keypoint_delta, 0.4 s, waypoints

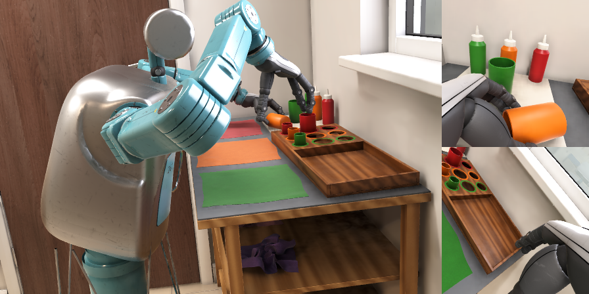R 115 224 1010, 0 100 0, 88 0 47, 96, tips 15 -12 123, 21 106 124, 4 106 125. L 157 404 1701, 38 67 -63, -85 0 -52, 51, tips 15 -14 124, 21 -80 125, 4 -80 125. Base. Camera 442, -2 28 96, 100 9 0

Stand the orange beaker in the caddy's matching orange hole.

R500500500 L500500500517499511483499490t501484498i500511499m500506499 B500500500
